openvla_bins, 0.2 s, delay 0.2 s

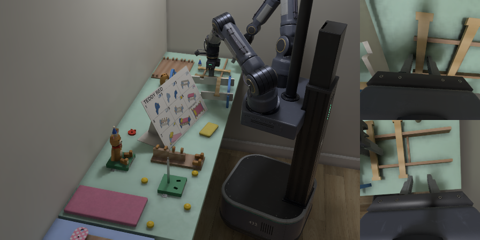R 319 -359 2493, -41 68 60, 26 -55 80, 38. L 179 -247 2422, 0 82 57, 25 -55 80, 37. Base. Camera 1191, 0 -82 -57

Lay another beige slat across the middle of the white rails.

128 128 128 128 128 128 87 128 128 128 128 128 128 7 128 128 128
